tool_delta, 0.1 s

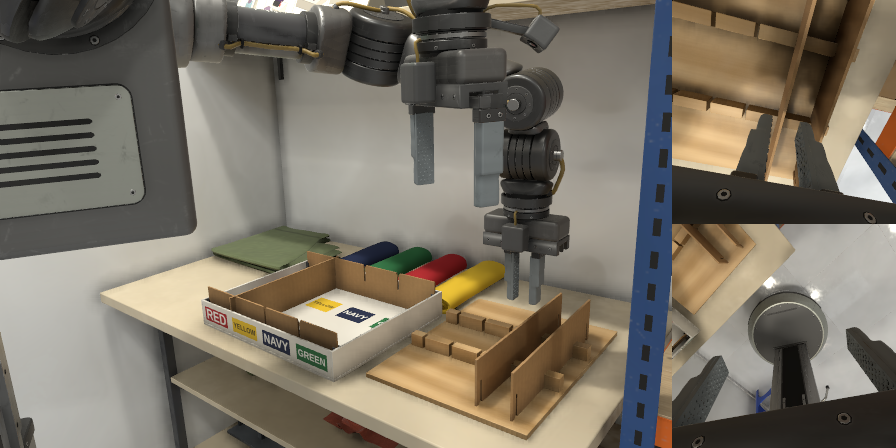R 106 108 542, 0 100 0, 31 0 -95, 110. L 262 333 794, 0 100 0, 74 0 -67, 23. Base. Camera 1259, -1 26 97, 100 6 0

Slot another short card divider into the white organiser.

R500500500 L502501541500500501500 B500500500
